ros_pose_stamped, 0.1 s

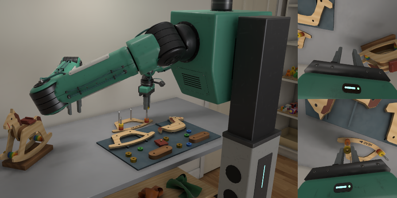R 585 -104 98, 0 0 -100, -48 88 0, 22. L 561 334 176, 0 -1 -100, 1 100 -1, 34. Base. Camera -684 951 673, 73 -61 -31, -64 -77 2
right_pose: {position: {x: 0.5849, y: -0.1040, z: 0.0981}, orientation: {x: -0.248, y: 0.969, z: -0.002, w: 0.001}}
right_gripper: {position: 0.0223}
left_pose: {position: {x: 0.5608, y: 0.3336, z: 0.1762}, orientation: {x: -0.003, y: -1.000, z: 0.004, w: 0.001}}
left_gripper: {position: 0.0342}
base: {forward: 0.0000, left: 0.0000, turn_left: 0.000}

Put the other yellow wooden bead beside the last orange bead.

right_pose: {position: {x: 0.5848, y: -0.1043, z: 0.0886}, orientation: {x: -0.248, y: 0.969, z: -0.002, w: 0.001}}
right_gripper: {position: 0.0124}
left_pose: {position: {x: 0.5609, y: 0.3337, z: 0.1761}, orientation: {x: -0.003, y: -1.000, z: 0.004, w: 0.001}}
base: {forward: 0.0001, left: 0.0002, turn_left: 0.000}
